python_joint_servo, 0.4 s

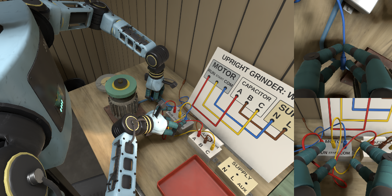R joints 12 21 -67 113 -33 -64 153, 438 26 904, 84 24 -48, 28 -96 1, 61, tips 19 -39 131, 19 38 131, -19 21 131, -19 -21 131. L joints 67 49 -93 104 70 -76 102, 428 196 858, -2 3 -100, -72 -70 0, 0, tips 19 7 131, 19 -8 131, -19 -11 133, -19 12 134. Torso joints 763. Base. Camera 216 -342 1453, 22 66 -72, 95 -33 -2
right.servo_j([0.216, 0.369, -1.171, 1.975, -0.575, -1.117, 2.671])
right.gripper.move(0.061)
right.move_thumb(0.019, -0.039, 0.131)
right.move_index(0.019, 0.038, 0.131)
right.move_middle(-0.019, 0.021, 0.131)
right.move_ring(-0.019, -0.021, 0.131)
left.servo_j([1.166, 0.849, -1.618, 1.813, 1.219, -1.333, 1.789])
left.gripper.move(0.000)
left.move_thumb(0.019, 0.007, 0.131)
left.move_index(0.019, -0.008, 0.131)
left.move_middle(-0.019, -0.011, 0.133)
left.move_ring(-0.019, 0.012, 0.134)
torso.move(0.763)
base.move(0.000, 0.000, 0.000)

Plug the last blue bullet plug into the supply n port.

right.servo_j([0.224, 0.391, -1.102, 2.085, -0.331, -1.121, 2.628])
right.move_index(0.019, 0.039, 0.131)
left.servo_j([1.207, 0.851, -1.583, 1.832, 1.258, -1.382, 1.786])
left.move_index(0.019, -0.006, 0.130)
left.move_middle(-0.019, -0.003, 0.130)
left.move_ring(-0.019, 0.003, 0.131)
